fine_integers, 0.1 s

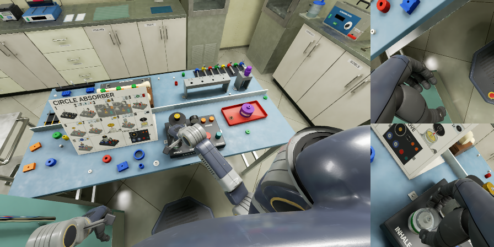R 421 -79 88, -1 0 -100, 95 30 -1, 36, tips 15 21 124, 23 73 126, 6 72 126, -10 42 56, -22 41 51. L 157 252 93, -47 0 -88, -88 0 47, 40, tips 15 -19 124, 21 -74 125, 4 -74 126, -12 -75 122, -27 -77 109. Base. Head -18 56. Camera 98 -21 738, 53 -17 -83, -31 -95 0
42093,-7935,8774,-18521,-25329,114,3612,1477,2129,12445,2334,7290,12578,618,7194,12553,-1048,4201,5616,-2200,4137,5141,15703,25247,9330,19518,-19472,-4834,3986,1513,-1939,12447,2093,-7449,12543,415,-7402,12555,-1238,-7515,12170,-2745,-7730,10908,0,0,0,-3191,9828

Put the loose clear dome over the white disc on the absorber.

42032,-7956,9539,-18517,-25335,132,4210,1477,1829,12445,2334,7690,12578,618,7594,12553,-1069,4223,5596,-2141,4095,5173,15705,25252,9333,19515,-19465,-4852,4026,1526,-1883,12461,2091,-7389,12588,414,-7396,12558,-1242,-7509,12168,-2739,-7715,10908,-7,-3,0,-3190,9823
